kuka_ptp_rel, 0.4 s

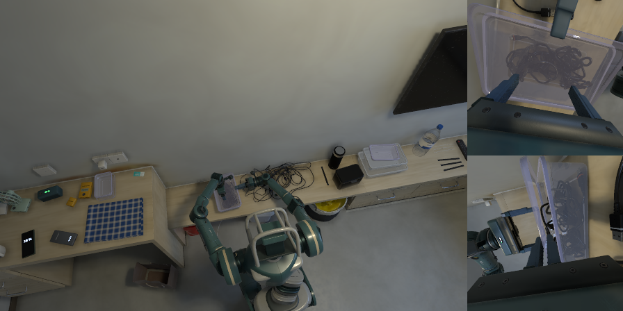R joints 47 10 -46 38 127 -65 -13, 577 20 93, 8 99 -14, -1 -14 -99, 9. L joints 93 14 -122 57 -65 64 122, 582 115 98, -1 -7 -100, -100 7 1, 100. Torso joints 117. Base. Camera -271 180 1998, 50 -10 -86, -31 -95 -7

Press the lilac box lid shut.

R: PTP_REL {A1 -0.08, A2 -0.15, A3 0.24, A4 -0.27, A5 0.19, A6 -0.21, A7 -0.46}
R: GRIP(0.0)
L: PTP_REL {A1 -0.27, A2 -0.09, A3 0.00, A4 -0.17, A5 -0.09, A6 -0.15, A7 -0.03}
